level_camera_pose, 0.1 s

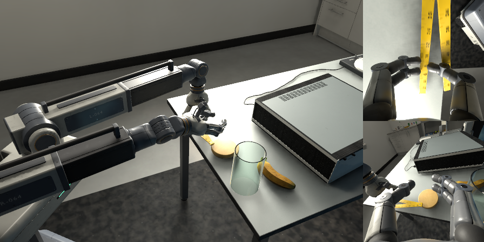R 120 655 841, 73 32 61, 59 17 -79, 33, tips 0 -26 145, 12 24 146, -12 25 146. L 68 838 1062, 2 99 -13, -96 -2 -29, 10, tips 0 15 129, 12 -12 130, -12 -12 130. Camera 855, 0 62 79, 100 0 0
R530664460573532561559517421033t500500500i500500500m500500500 L517710515502599487404498471010t500500500i500500500m500500500

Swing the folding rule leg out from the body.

R530664460573532561559517421034 L520704516502599487404498471000t500495497i500504498m500504498
